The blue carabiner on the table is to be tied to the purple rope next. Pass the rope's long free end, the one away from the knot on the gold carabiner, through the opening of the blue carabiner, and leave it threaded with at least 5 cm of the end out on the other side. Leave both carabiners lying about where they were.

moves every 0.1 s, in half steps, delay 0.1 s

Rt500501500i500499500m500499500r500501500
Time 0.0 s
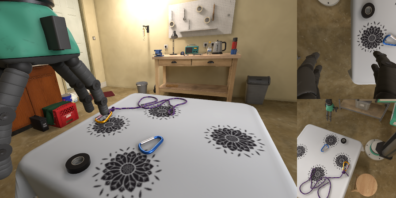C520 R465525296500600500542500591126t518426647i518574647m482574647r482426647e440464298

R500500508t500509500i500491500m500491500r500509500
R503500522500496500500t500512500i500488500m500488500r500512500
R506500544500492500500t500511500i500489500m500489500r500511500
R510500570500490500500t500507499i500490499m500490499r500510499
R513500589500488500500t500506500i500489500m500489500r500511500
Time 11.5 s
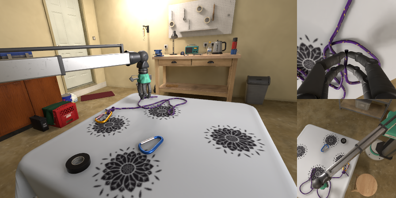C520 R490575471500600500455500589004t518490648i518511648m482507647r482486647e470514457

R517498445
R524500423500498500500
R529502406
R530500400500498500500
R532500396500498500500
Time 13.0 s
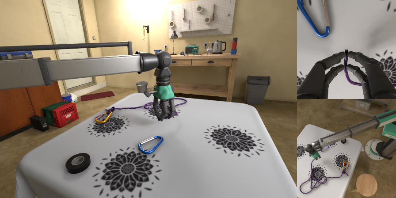C520 R514575394500600500449500586004t518490648i518511648m482507647r482486647e491514386

R532500396500498500500
R532500398500498500500
R532500398500498500500
R532500398500498500500
R532500398500498500500
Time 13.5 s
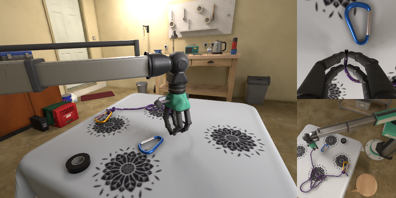C520 R523575366500600500447500585004t518490648i518511648m482507647r482486647e499514360

R532500398498498500500
R532500398498498498500
R532500398500496498500
R532500396
R532500398500498500500
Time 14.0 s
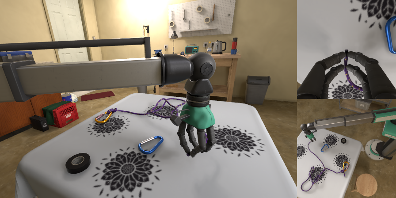C520 R533575337500600500445500584004t518490648i518511648m482507647r482486647e508514334

R532500400
R531500406498504500500
R524500423498510500500
R509500475500522500500
R491500525500532500500
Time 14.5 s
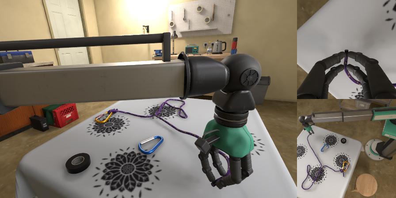C520 R539575317500600500452500588004t518490648i518511648m482507647r482486647e514514316

R483500555498536500500
R481500559500538500500
R481500559500538500500
R481500561500536500500
R481500559500536500500
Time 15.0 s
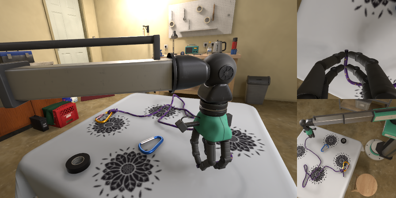C520 R534575332500600500485500599004t518490648i518511648m482507647r482486647e509514330

R481500561500536500500
R481500559502536500500
R481500559502536500500
R483500555500536500500
R485500549500532500500
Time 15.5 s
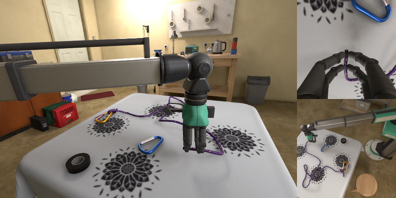C520 R529575349500600500520500598004t518490648i518511648m482507647r482486647e504514345

R488500537500522500500
R493500522500512500500
R498500508500506500500
hold
hold
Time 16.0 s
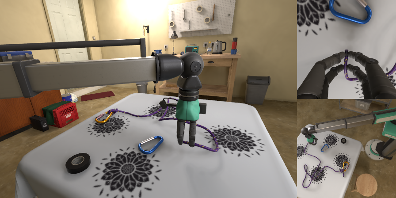C520 R527575354500600500532500595004t518490648i518511648m482507647r482486647e503514350

R500500500
hold
R500510500e500510500
R500526500e500528500
R500542500e500538500
